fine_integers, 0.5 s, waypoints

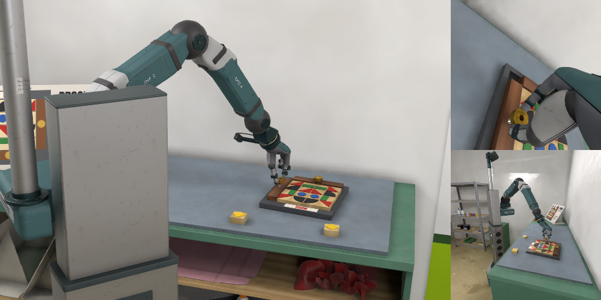R 184 -647 74, -11 -4 -99, 32 -95 0, 13, tips 15 27 124, 15 65 125, 7 45 63. Base. Camera -1351 439 821, 82 -47 -33, -50 -87 2
18351,-64654,7430,30767,5140,-1815,1264,1518,2709,12426,1498,6474,12532,683,4472,6253,0,0,0

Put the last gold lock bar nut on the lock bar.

18351,-64654,7030,30679,5206,-1821,0,1548,3425,12221,1594,5793,12374,682,4483,6258,2,0,1
